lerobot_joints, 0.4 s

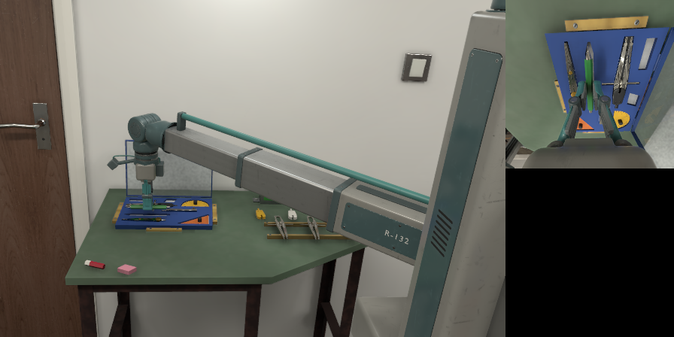R joints -49 93 219 219 0 -94 -41, 633 680 49, 0 -1 -100, 100 0 0, 10. Torso joints 535. Camera -549 519 630, 93 -11 -36, -9 -99 6
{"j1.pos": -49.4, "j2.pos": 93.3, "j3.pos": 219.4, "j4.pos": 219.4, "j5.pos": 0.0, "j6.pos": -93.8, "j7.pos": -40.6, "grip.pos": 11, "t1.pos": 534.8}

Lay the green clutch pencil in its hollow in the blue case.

{"j1.pos": -49.4, "j2.pos": 93.1, "j3.pos": 218.9, "j4.pos": 218.9, "j5.pos": -0.1, "j6.pos": -93.0, "j7.pos": -41.1, "grip.pos": 8, "t1.pos": 534.8}
